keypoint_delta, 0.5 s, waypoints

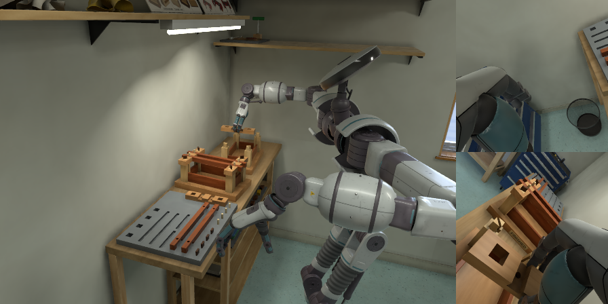R 85 679 2139, -21 98 6, -29 -1 -96, 43, tips 21 27 153, 30 89 154, 6 90 154. L 69 654 863, 0 100 0, 100 0 2, 119, tips 22 14 152, 30 -130 154, 6 -130 154. Base. Camera 920, 1 37 93, 100 -2 0

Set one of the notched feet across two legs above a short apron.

R557518615497500487505501516t501518496i500488497m500494498 L500500500500500500500500500
